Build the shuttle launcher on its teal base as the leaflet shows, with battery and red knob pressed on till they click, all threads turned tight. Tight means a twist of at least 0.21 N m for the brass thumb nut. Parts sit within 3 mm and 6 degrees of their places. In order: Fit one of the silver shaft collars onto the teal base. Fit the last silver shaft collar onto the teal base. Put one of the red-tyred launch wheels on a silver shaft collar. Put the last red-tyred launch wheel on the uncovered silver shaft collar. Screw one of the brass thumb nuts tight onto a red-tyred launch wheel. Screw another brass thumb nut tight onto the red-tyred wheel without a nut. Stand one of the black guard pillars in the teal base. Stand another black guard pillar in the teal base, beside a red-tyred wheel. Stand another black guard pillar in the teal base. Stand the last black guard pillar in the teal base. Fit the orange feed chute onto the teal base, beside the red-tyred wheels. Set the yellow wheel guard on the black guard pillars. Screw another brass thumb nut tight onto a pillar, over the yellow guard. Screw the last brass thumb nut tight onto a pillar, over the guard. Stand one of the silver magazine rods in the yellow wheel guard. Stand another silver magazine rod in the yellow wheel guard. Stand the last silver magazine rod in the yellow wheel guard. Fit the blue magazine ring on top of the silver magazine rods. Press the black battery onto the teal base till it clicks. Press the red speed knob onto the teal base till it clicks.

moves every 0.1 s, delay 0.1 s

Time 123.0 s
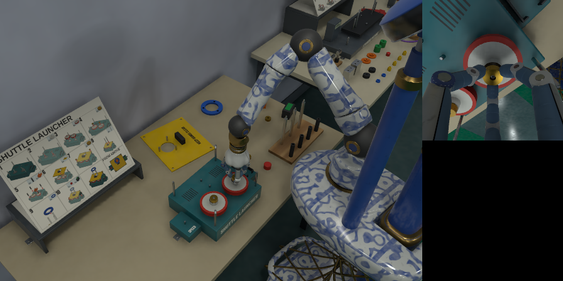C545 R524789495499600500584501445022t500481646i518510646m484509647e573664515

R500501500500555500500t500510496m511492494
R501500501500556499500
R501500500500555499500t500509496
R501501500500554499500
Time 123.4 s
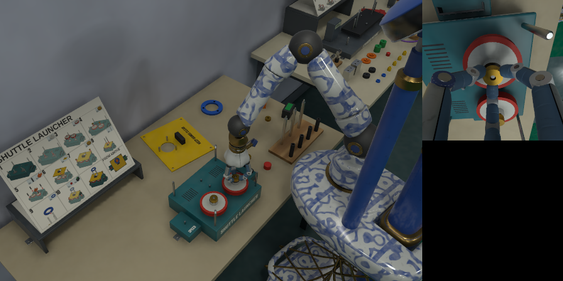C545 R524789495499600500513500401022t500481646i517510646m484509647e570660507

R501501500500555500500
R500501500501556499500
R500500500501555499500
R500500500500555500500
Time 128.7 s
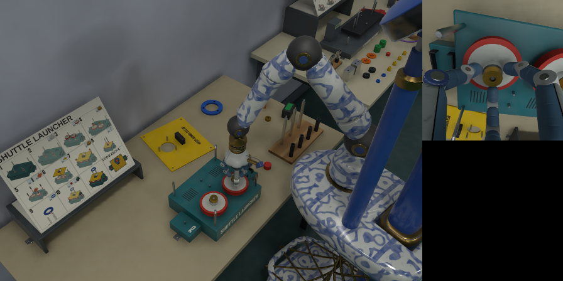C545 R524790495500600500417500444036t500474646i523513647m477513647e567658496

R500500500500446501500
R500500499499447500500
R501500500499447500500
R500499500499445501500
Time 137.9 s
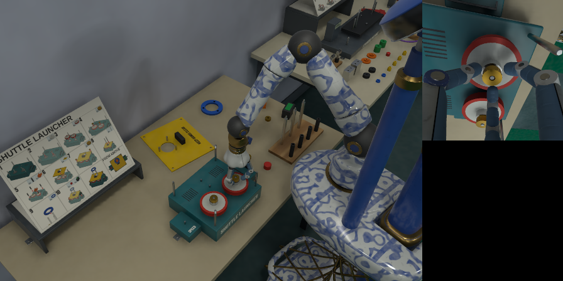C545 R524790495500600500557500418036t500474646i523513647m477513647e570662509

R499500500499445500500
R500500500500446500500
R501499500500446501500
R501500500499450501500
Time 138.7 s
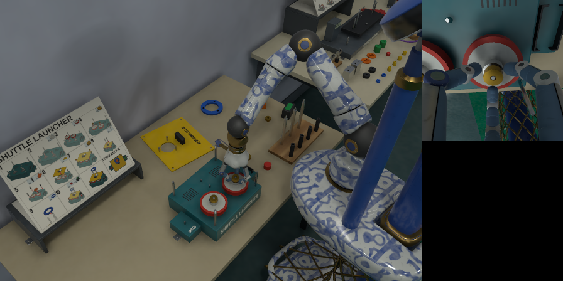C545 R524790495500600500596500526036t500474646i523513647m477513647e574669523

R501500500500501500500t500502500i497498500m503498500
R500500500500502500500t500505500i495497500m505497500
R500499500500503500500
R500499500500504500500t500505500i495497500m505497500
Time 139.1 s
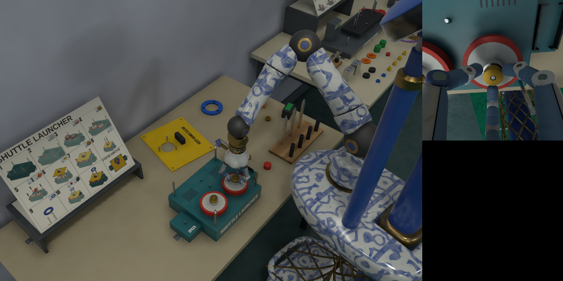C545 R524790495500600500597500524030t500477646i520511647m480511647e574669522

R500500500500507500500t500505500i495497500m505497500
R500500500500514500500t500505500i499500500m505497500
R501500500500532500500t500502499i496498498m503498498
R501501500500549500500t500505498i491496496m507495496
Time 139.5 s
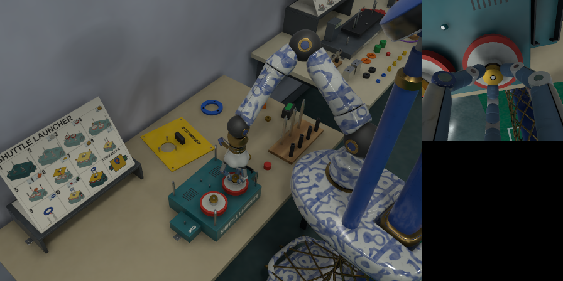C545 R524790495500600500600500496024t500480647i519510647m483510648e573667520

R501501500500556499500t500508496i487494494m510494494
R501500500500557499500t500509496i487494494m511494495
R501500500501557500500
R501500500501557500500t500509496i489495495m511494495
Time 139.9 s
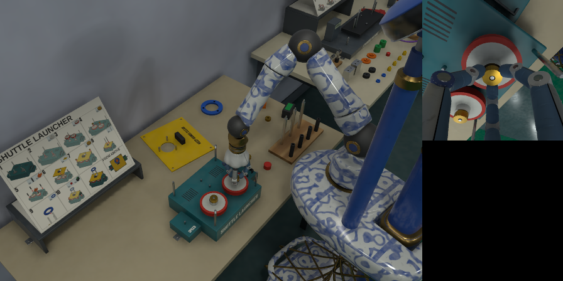C545 R524790495500600500570500428022t500480647i517509647m484509647e571664514

R501500500500558499500
R501500500500557499500
R501500500500557499500
R501500500500557499500
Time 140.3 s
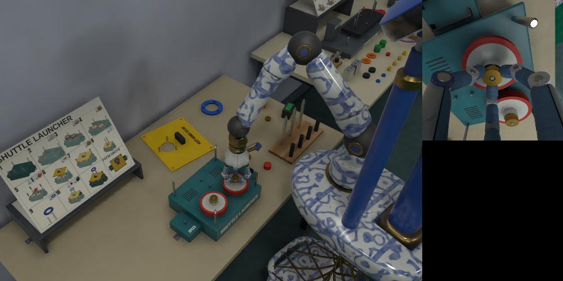C545 R524790495500600500488500401022t500480646i516510646m483509647e569660505

R501500500501557499500
R501500500501556499500
R501500499500556500500i490493495m512494494
R501500500500557500500
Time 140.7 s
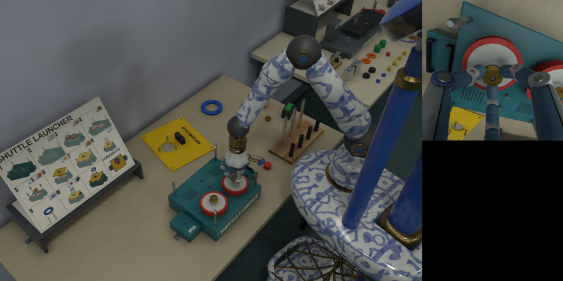C545 R524790495500600500416500446022t500481646i516510647m483509647e567658496

R501500500501557499500
R501500499501558499500
R501500499500557500500
R501500499500557500500
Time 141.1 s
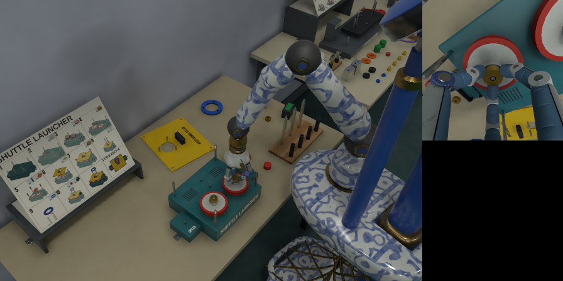C545 R524790495500600500405500531022t500481646i517510647m484510647e565657488

R501500499500557499500
R501500499500557499500
R501500500501557500500
R501500499501557500500
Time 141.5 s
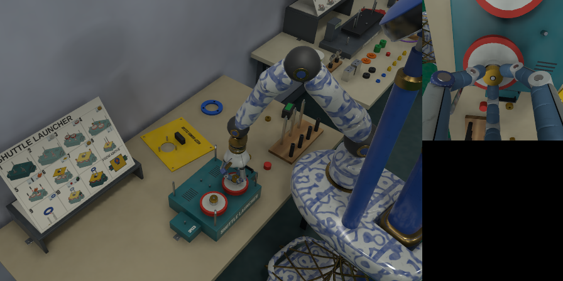C545 R524790495500600500464500593022t500481646i517509647m484510646e563658481

R500500499500557500500m510493494
R500500500500557500500
R500500500500556499500
R500500500500557499500
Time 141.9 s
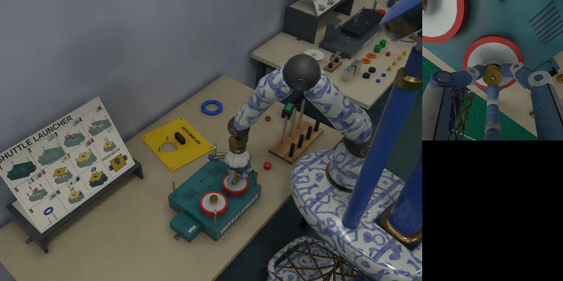C545 R524790495500600500550500587022t500481646i518509647m484510646e562659473

R500500500501557500500
R500500500501557500500
R500500500501557499500
R500500500500556499500
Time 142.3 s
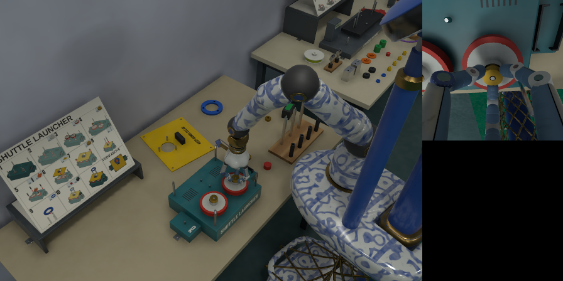C545 R524790495500600500599500516022t500481646i517509647m484509646e560661464

R501500500500557500500
R501500501501553500500i488495494m510493495
R500500500501533500500
hold
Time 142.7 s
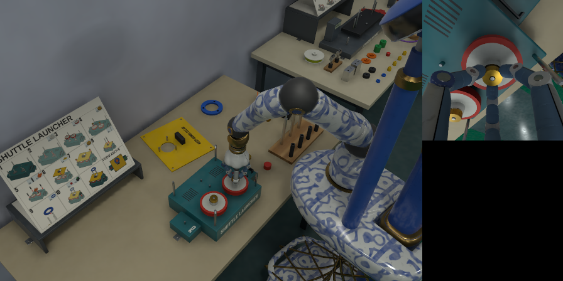C545 R524790495500600500580500440022t500481646i517510646m483509646e558665455

Rt500507497i491495496m509494496
R500500500500500500500t500506497i493496497m507495497
Rt500504498i495497498m506497498
R501500501500499499500t500502499i498499499m502499499
R500500501500494499500t500499500i500501500m500500499
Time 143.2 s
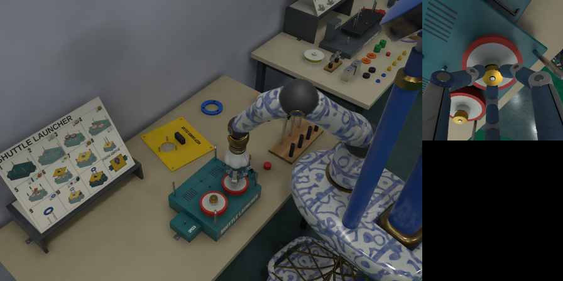C545 R524790495499600500578500437023t500480646i517510647m483509646e558665454

R500500500500474500500t500499500i501501500m499501500
R501500500500455500500t500498500i502500500m499501500
R501499500500447500500t500498500i502500500m498501500
R500499500499446500500t500495500i504502500m496503500
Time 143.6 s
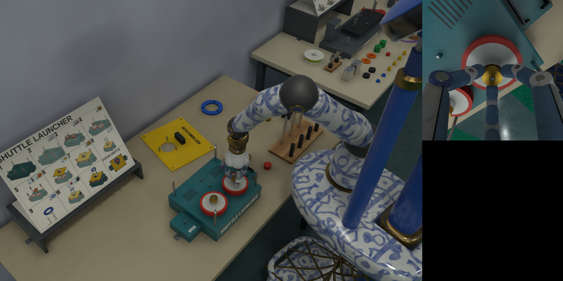C545 R524790495500600500596500470027t500478646i518511647m481510647e558664458

R500499500499445500500i504502500
R500500500500445500500t500497500
R500500500500446500500i502501500
R500500500499446500500
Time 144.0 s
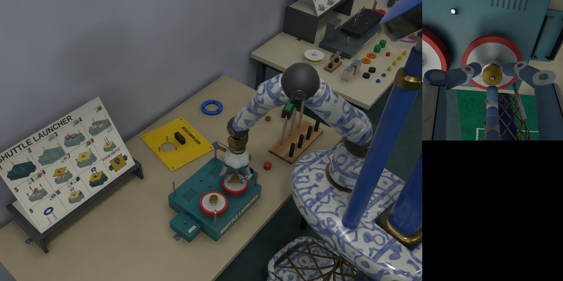C545 R524790495500600501585499552035t500474646i522513647m478512647e560660466

R500499500499445500500
R500499500499446500500
R500500500499446500500
R500500500499445501500
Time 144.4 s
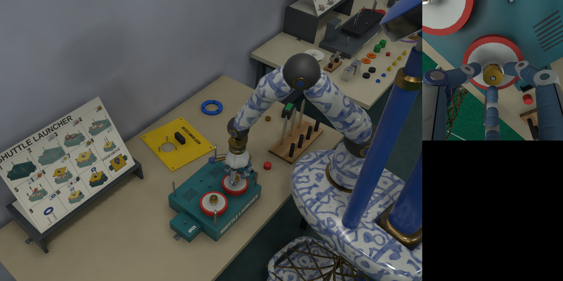C545 R524790495500600501518499598036t500474646i523513647m477513647e562658474

R501500500499446500500
R501499500500447500500
R500499500499446500500
R500500500499446500500
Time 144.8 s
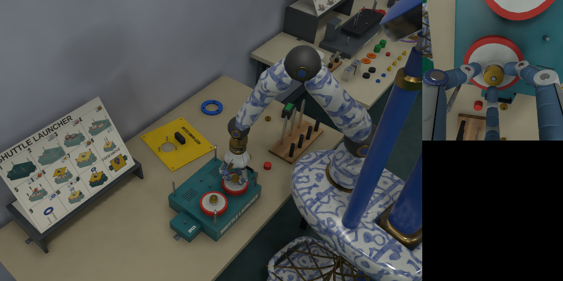C545 R524790495500600501438499578037t500474646i523513647m477513647e564657482

R500500501499446500500
R500500500500446500500
R500500500500446500500
R500500500499446500500
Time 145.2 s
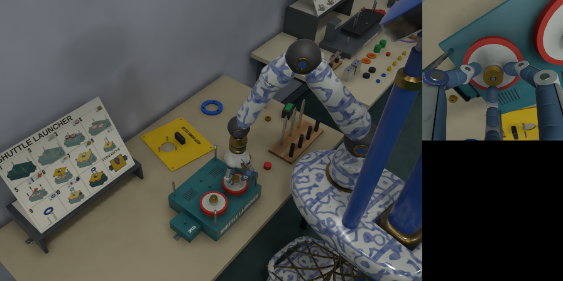C545 R524790495500600500400500505037t500474646i523513647m477513647e566658490

R500500500499445500500e504502516
R500500500499446500500
R500499500499446500500
R500499501500446501500
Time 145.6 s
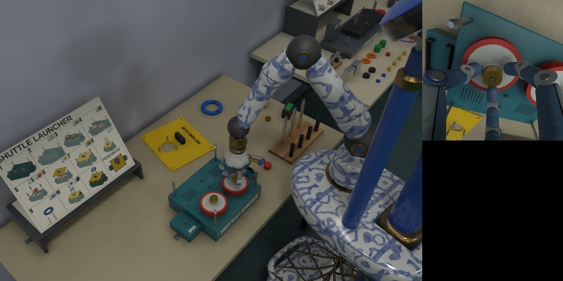C545 R524790495500600500430500428037t500474646i523513647m477513647e567659498

R500500500500446501500
R500500499499445500500
R500500500499445500500
R501500500500446500500
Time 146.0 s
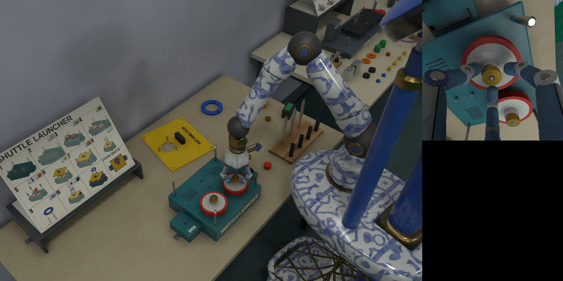C545 R524790495500600499518499402037t500474646i523513647m477513647e570662509

R501500500500446500500
R500500500499445500500
R500500501499445501500
R500500500500445501500
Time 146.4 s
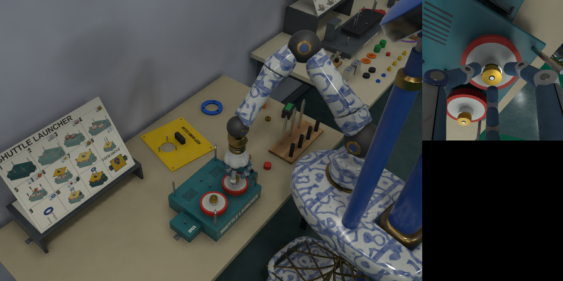C545 R524790495501600500580499439037t500474646i523513647m477513647e571665515

R501500499500445500500
R500500500499450500500
R500500500499469501500
R500500500500490500500
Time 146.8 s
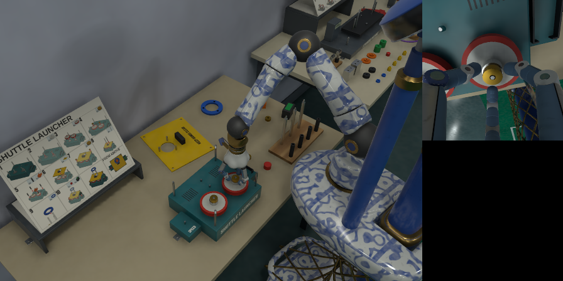C545 R524790495501600500598499518037t500474646i523513647m477513647e573670523

hold
hold
R501499500500502501500t500502500i497498500m503499500
R501499500500503501500t500505500i495497500m505498500
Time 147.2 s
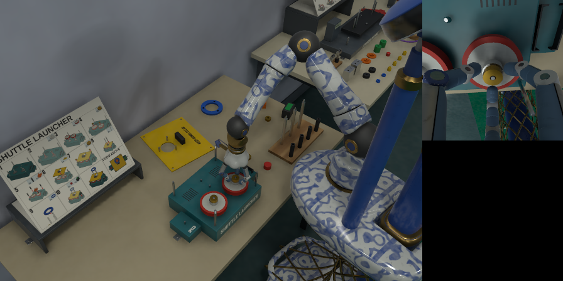C545 R524790495501600500597499526037t500474646i523513647m477513647e574670523

R500500500500503500500
R500500501500503500500t500504500i495497500m504497500
R500500500500507500500t500504500i495497500m504497500
R500500500500514500500t500500501i499500500m504497500
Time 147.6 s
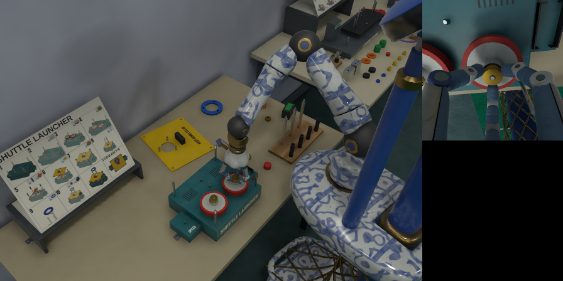C545 R524790495500600500598500522027t500478646i518511647m482511647e574669523

R500500500500530500500t500503499i495498498m504498498
R500500500500546500500t500509496i487493493m511493494
R500500500501552500500t500515492i480489488m517489489
R500500500501553500500t500516492i479489488m519488488
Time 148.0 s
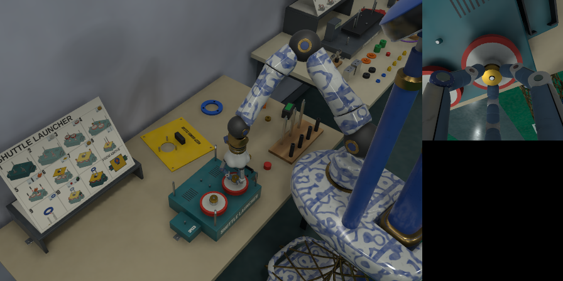C545 R524790495500600500597500477023t500479647i517509647m484510647e573667519

R500499500500554500500
R500499500500554500500i481489489m518488489
R500499500501554500500
R500499500501554500500
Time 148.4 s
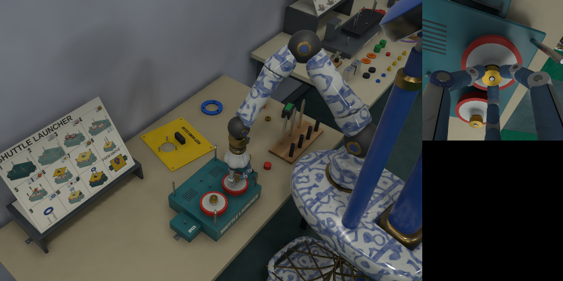C545 R524791495500600500548500412021t500481646i516509646m485510646e570663510

R500499500500555500500
R500499500500554499500
R501499500500553499500
R501499500501553500500
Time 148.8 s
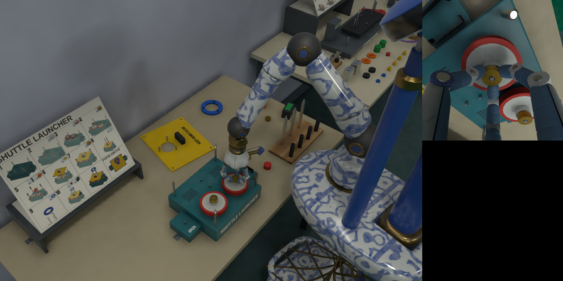C545 R524791495500600500467500406021t500480646i516509646m485510646e568660502

R501499500501553500500
R501499500500555499500i481490489m517487489
R501499500500554499500
R501499500500553500500
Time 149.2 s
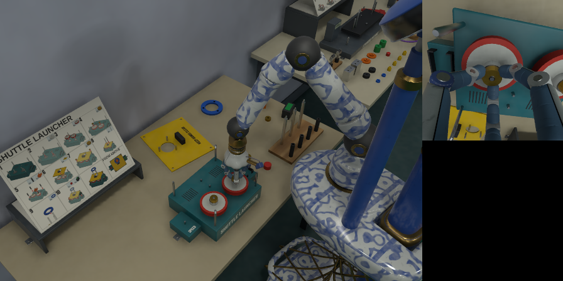C545 R524791495500600500408501461021t500481646i516509646m484510646e566658494

R501499500501554500500
R502499500500554499500
R502499500500554499500
R502499500500552500500
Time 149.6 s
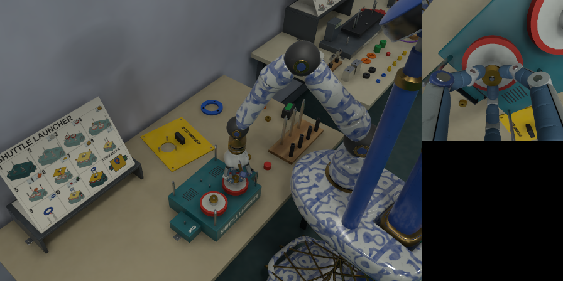C545 R524791495500600500409501542021t500481646i515509646m484509646e565658488

R501499499501545500500
R501499499500537499500m516485489
R501499499500533499500i478493489m514483489
R502499500500532500500i478496489m513480489
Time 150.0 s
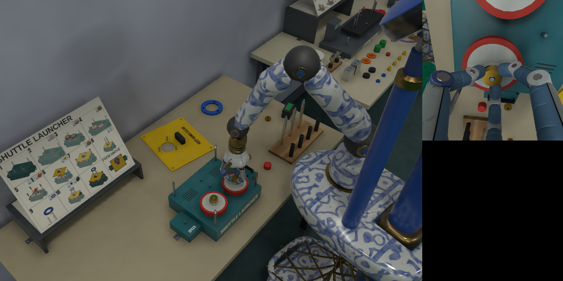C545 R524791495500600499464501593021t500481646i518504646m487514646e563658480

R502499500500532500500i477498490m512478489
R502499500500531499500i477500490m511476489
R502499499501524499500m509474489
R502500499501515500500i478501490m508473488
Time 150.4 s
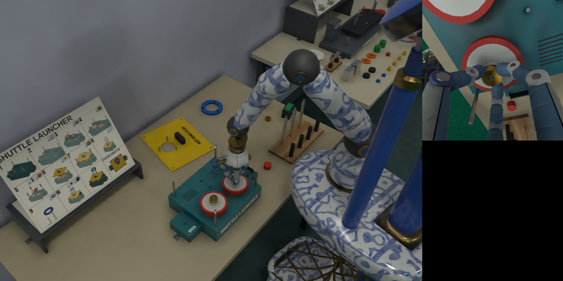C545 R523790495500600499510501599021t500480646i516504645m489516645e562659476

R503500498500511500500
R503499499500511500500i478503491m511474488
R500500500500499500500
hold
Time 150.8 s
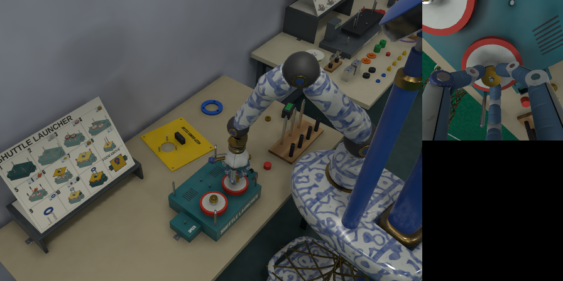C545 R523790495499600500527501596021t500481646i516504645m486513646e562659475

R501500499500497500500i478504490
R501500499
hold
Rt500512495i483501493m513481490
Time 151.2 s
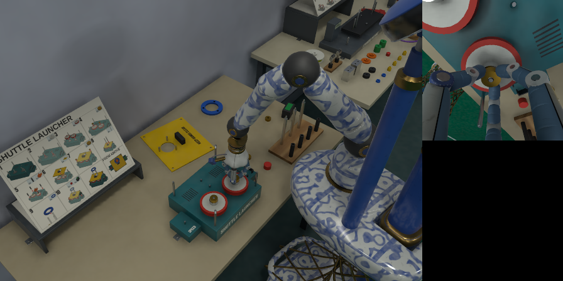C545 R523790495499600500520500598022t500480646i516505646m484513647e562659476

R501499500t500505498i494500498m505493497
Rt500499500i501500500m499500500
R501499500t500499500i501501500m499500500
R501498500t500498500i501502500m498500500
R500498500t500498500i501502500m498500500
R500498500t500495500i504504500m495502500
R502493502t500493500i508508500m493502500
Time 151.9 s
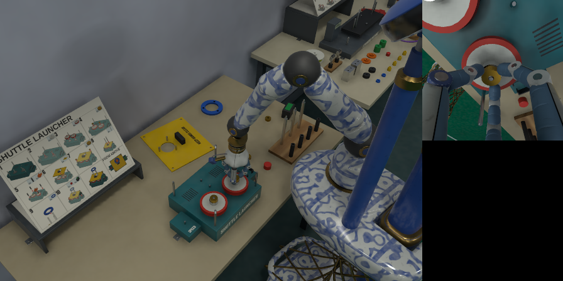C545 R523790495499600500521500598026t500478646i518506646m482514647e562658476

R506486505t500495500i507507500m494501500
R517482513500498500500
R527481523500496500500
R536485533500496499500m499499500
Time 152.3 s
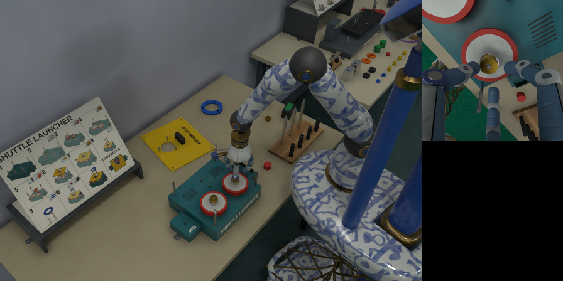C545 R527784498499600500519500598041t500471646i525513646m476515647e567654477

R541492539500495499500i500501501
R543497542500495500500
R543499543500495499500
R543499544500495499500
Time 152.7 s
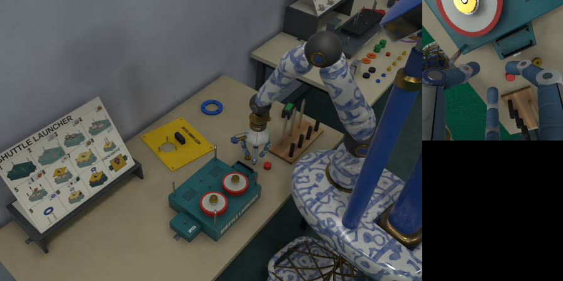C545 R544780514499600500512501599042t500471646i525514647m475514647e578649487

R543500544500495499500
R544504542501495499500
R545509538501495499500
R545515532500495500500
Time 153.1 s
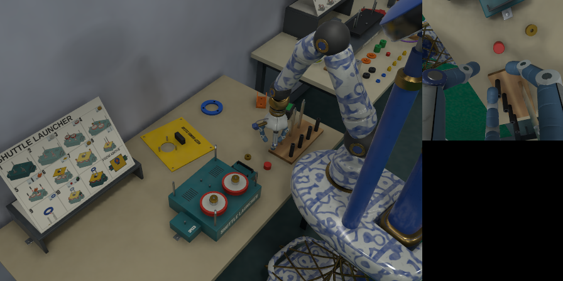C545 R564781534500600500504500600042t500471646i525514647m475514647e585648499

R543519526500496500500
R536520520501496499500
R527518514501497499500
R516515508
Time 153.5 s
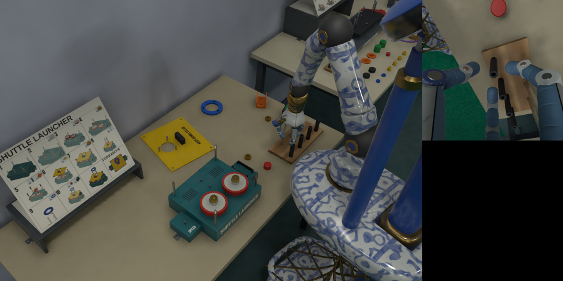C545 R583789546500600499497501600042t500471646i525514647m475514647e592652513

R507512503
R502507501
R500502500500499500500
hold
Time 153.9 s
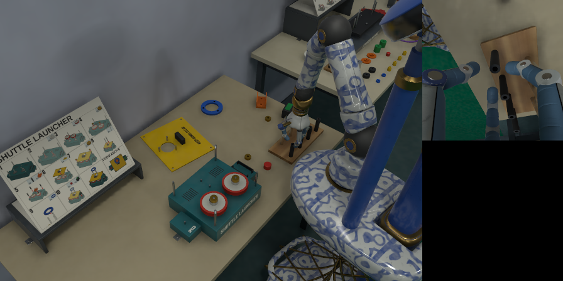C545 R587794548500600500496500600042t500471646i525514647m475514647e593655520

hold
R500505501t500504501i495497500m505497500
R500512502
R500516502501500500500t500505500i495497500m505497500
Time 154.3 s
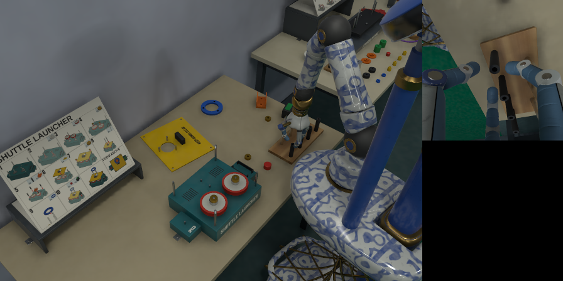C545 R587795548500600500495500600040t500472647i524514647m476514647e593656521

R500517502t500506500i495497500m505497500
R499513501t500506500i495497500m505497500
R500509500t500506500i495497500m505497500
Rt500506500i495497500m505497500
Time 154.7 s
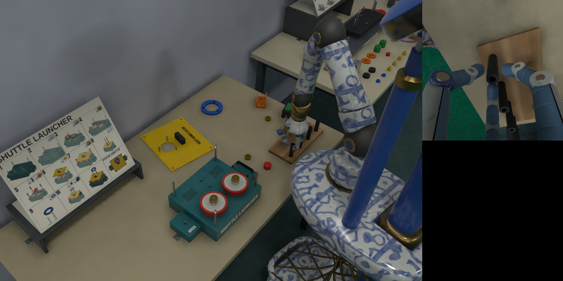C545 R587802549500600500495500600026t500479647i518510647m482510647e592661526

R500501500t500506500i495497500m505497500
Rt500506500i494497500m505497500
Ri497498499m506497499
Rt500505497i493496496m506496496
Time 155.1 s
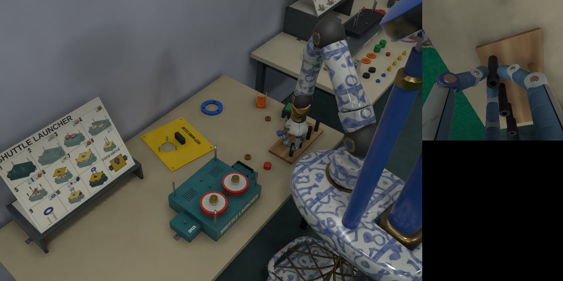C545 R587803549500600500495500600014t500485648i514508648m487508648e592662527

Rt500509494i488493492m512493492
Rt500513492i483490489m516491489
Rt500512494m516492491
Rm515492491
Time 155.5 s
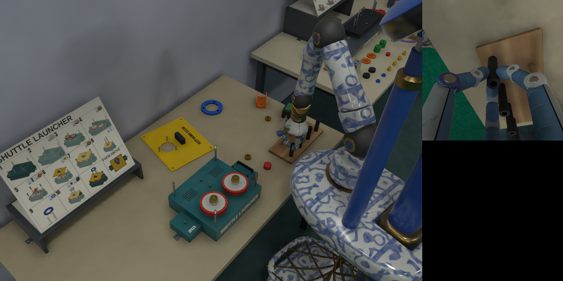C545 R587803549500600500495500600011t500487646i513507647m488506646e592662527

Ri484491491
hold
hold
R500490500
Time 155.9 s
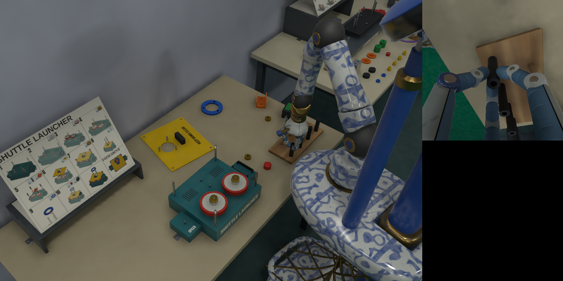C545 R587803549500600500495500600011t500487646i513507647m488506646e592662527

R499479499
R493468496
R485458493m515493491
R478453488
